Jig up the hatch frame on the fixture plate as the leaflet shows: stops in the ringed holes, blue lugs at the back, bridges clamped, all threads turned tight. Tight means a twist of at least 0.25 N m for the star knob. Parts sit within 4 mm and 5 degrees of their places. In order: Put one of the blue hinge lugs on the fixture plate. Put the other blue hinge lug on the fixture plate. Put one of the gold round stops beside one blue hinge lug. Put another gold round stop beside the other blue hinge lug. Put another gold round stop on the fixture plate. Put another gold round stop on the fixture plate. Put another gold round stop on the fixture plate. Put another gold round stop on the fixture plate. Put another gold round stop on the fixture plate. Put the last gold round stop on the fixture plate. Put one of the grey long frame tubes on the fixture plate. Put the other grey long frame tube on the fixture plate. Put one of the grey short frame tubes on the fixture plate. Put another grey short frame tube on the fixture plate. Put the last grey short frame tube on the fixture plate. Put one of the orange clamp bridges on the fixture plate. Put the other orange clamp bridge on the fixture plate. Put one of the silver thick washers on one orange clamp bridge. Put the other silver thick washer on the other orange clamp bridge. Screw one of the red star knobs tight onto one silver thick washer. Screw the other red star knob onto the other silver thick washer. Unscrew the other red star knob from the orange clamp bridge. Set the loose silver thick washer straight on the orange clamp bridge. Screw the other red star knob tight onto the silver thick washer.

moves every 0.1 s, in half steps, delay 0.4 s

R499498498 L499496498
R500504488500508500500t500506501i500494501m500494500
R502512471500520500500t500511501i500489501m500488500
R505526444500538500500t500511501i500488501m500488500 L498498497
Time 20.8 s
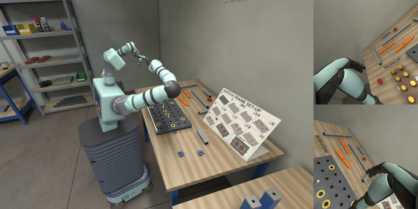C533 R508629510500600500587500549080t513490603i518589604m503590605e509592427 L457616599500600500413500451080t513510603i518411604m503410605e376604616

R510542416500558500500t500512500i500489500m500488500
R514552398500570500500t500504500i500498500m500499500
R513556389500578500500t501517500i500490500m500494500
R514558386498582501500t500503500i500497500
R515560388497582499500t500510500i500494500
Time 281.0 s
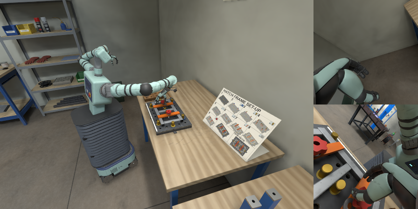C533 R496676531500600499404499473049t525508604i518571605m503571605e470623489 L368633680499600499442499418045t512490605i518432605m504432605e284615666

R477496463501538502500t500509501
R503496457500538500500t507509501
R529498463500540500500t515506502
R551500476502542499500t520496503
R566502495501540497500t514485502
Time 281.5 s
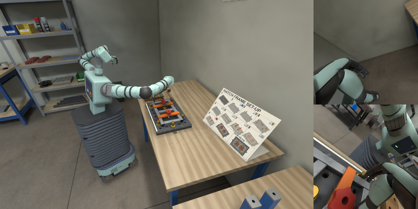C533 R486675535500600500400500509056t498502602i518571605m503571605e466626479 L367633681499600499442499418045t512490605i518432605m504432605e283615665

R569504509501536497500t508476503
R545506514500522500500t499477501
R514500508t496488500
Rt494500500
Rt493505500
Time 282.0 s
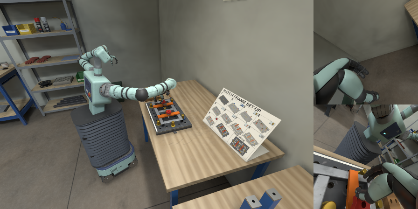C533 R495674531500600500409500541041t522517604i518571605m503571605e465627478 L366633680500600499442499418045t512490605i518432605m504432605e284614666

Rt495506500
hold
R503502501
R502500499
R499498498
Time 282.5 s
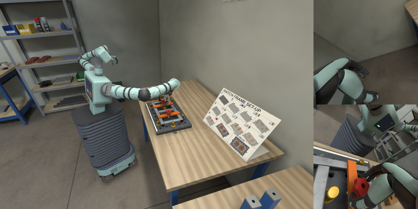C533 R499675533500600500411500546053t514505604i518571605m503571605e466627479 L367633680500600499442499418045t512490605i518432605m504432605e283615665

hold
hold
hold
R496496500501524497500
R493494499501544497500t500503500i500496500m500498500
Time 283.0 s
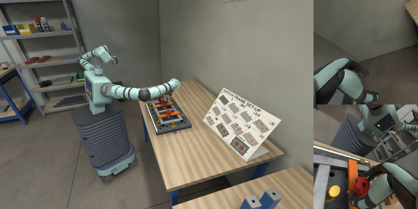C533 R500675533500600500411500546051t513507604i518571605m503571605e466628479 L367633680499600499442499418045t512490605i518432605m504432605e283615665

R492492498502532499500t500506500i500494500m500495500
hold
Rt500505500i500495500m500495500
Rt500504500i500495500m500496500
R498498501t500499500m500496500
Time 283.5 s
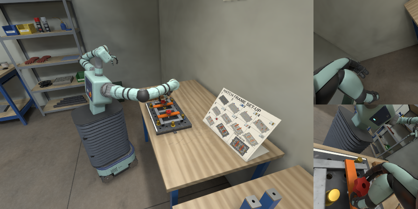C533 R499675533501600500422501563048t513508604i518569605m503570605e463626474 L367633680499600499442499418045t512490605i518432605m504432605e283615665

Ri500501500m500496500
Rm500496500
Rm500498500
Rt500508500i499495500
Rt500515498i499490499m500497499
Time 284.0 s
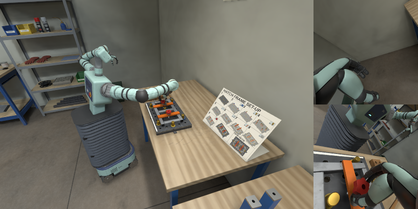C533 R499675533501600500423500564038t513512604i518563605m503563605e463626474 L367633680499600499442499418045t512490605i518432605m504432605e283615665

Rt500510499i500494499m500498499
Rt500511499i500494499m500497499
Rt500512498i500492498m500496499
Rt500513498m500495499
Rt500515497i500490498m500494499
hold
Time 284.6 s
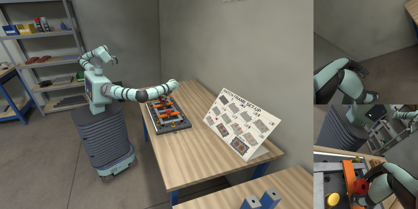C533 R499675533501600500423500564035t513514604i518562605m503562605e463626474 L367633680499600499442499418045t512490605i518432605m504432605e283615665

hold
R497498499500494500500
R497498499500452500500
R499498498500408500500
R500498500500390500500t501516497i499490498m501494498
R498498501499386498500t501518497i499488498m501493498
R498498501497384499500t501520496i499487497m501492498
R500496500497384499500t500521495i499486497
R500498500500386500500
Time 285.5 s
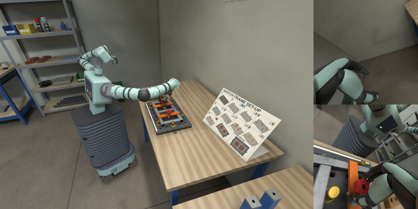C533 R499675532500600501403500523035t513514604i518562605m503562605e469627484 L367633680499600499442499418045t512490605i518432605m504432605e283615666

R500498500500386500500
R500496500497384499500
R498498501499384498500
R498498501500384500500
R498496501500386500500
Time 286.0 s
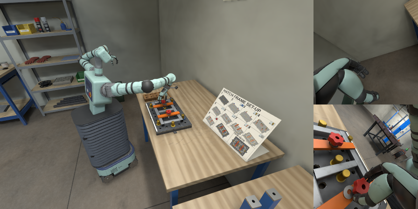C533 R499675532500600502434501425034t514515604i517562605m504561605e471615495 L367633680499600499442499418045t512490605i518432605m504432605e283615665

R498498501500386500500
R498498501500386500500
R497496499500386500500
R497496499502394499500
R497496499503434501500
